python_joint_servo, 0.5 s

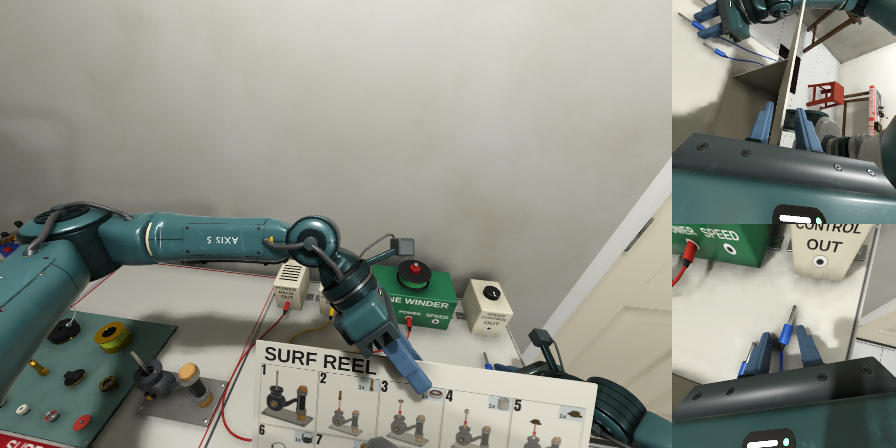R joints 9 63 -41 110 -139 35 19, 440 -280 16, 57 28 -77, 45 -90 0, 34. L joints 83 32 -88 117 -65 52 -3, 295 -62 256, -35 -67 -65, -87 -2 49, 30. Torso joints 446. Base. Camera 116 13 592, 82 12 -56, 15 -99 0
right.servo_j([0.153, 1.105, -0.720, 1.923, -2.430, 0.615, 0.328])
right.gripper.move(0.034)
left.servo_j([1.442, 0.550, -1.531, 2.036, -1.128, 0.903, -0.057])
left.gripper.move(0.030)
torso.move(0.446)
base.move(0.000, 0.000, 0.000)

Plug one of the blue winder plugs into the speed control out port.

right.servo_j([0.152, 1.101, -0.721, 1.918, -2.433, 0.612, 0.327])
right.gripper.move(0.000)
left.servo_j([1.441, 0.551, -1.528, 2.031, -1.124, 0.907, -0.063])
left.gripper.move(0.000)
